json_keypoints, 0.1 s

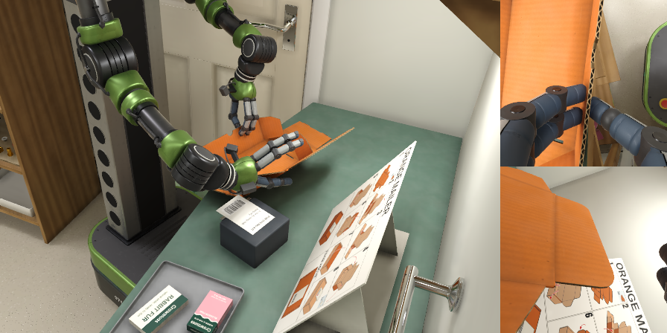R 598 -77 188, 43 90 4, 18 -12 98, 126, tips 0 -75 146, 12 74 147, -12 74 147. L 312 83 57, 36 -35 -87, -92 2 -39, 0, tips 0 9 144, 12 -5 146, -12 -6 146. Base. Camera 1133 -834 908, -51 59 -62, 75 67 2
{"right": {"points": [547.0, -185.7, 183.4, 585.6, -68.3, 116.7, 611.2, -86.5, 259.3], "thumb": [0.0, -74.7, 145.6], "index": [11.5, 73.7, 146.7], "middle": [-11.5, 73.7, 146.7]}, "left": {"points": [268.6, 124.5, 160.9, 302.5, 82.8, 53.1, 320.9, 82.5, 60.9], "thumb": [0.0, 9.3, 144.3], "index": [11.5, -4.6, 146.1], "middle": [-11.5, -5.8, 145.6]}, "base": [0.0, 0.0, 0.000]}

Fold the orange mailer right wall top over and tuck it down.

{"right": {"points": [568.2, -184.6, 184.3, 601.7, -66.1, 116.6, 627.9, -82.0, 259.5], "index": [11.5, 73.6, 146.8], "middle": [-11.5, 73.6, 146.8]}, "left": {"points": [276.1, 112.4, 160.4, 311.6, 72.2, 52.6, 330.0, 72.7, 60.4], "thumb": [0.0, -7.2, 135.7], "index": [11.5, 8.7, 139.7], "middle": [-11.5, 6.5, 139.8]}, "base": [0.2, 0.1, -0.001]}
